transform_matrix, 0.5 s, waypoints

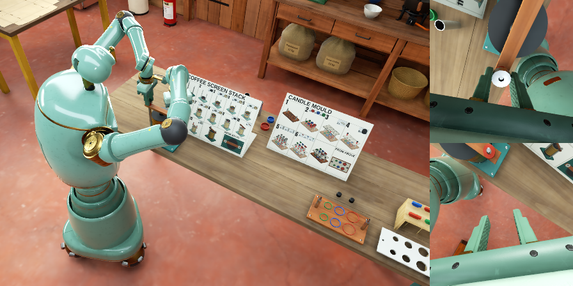R 426 -104 289, 0 0 -100, 100 -9 0, 40. L 347 108 220, 1 0 -100, -67 -74 -1, 29. Base. Camera 120 -1131 1290, 29 61 -74, 93 -37 7
right matrix: 0.094 0.996 0.003 0.426 0.996 -0.094 -0.002 -0.104 -0.002 0.003 -1.000 0.289; gripper: 0.040
left matrix: 0.743 -0.669 0.010 0.347 -0.669 -0.743 -0.001 0.108 0.008 -0.006 -1.000 0.220; gripper: 0.029
base: 0.000 0.000 0.000

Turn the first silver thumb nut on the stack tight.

right matrix: 0.092 0.996 0.003 0.426 0.996 -0.092 -0.003 -0.104 -0.003 0.003 -1.000 0.289
left matrix: -0.326 -0.945 0.015 0.347 -0.946 0.326 0.001 0.107 -0.006 -0.014 -1.000 0.219; gripper: 0.000
